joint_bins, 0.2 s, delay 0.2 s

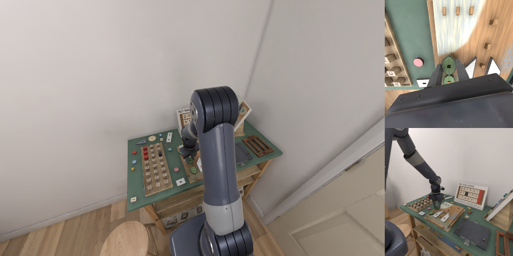R joints 3 35 101 0 44 -19, 456 -24 52, 0 0 -100, 28 -96 0, 33. Torso joints 517. Base. Camera 20 124 702, 71 -27 -65, -35 -94 0

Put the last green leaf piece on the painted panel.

128 131 129 128 124 128 0 128 128 128 128
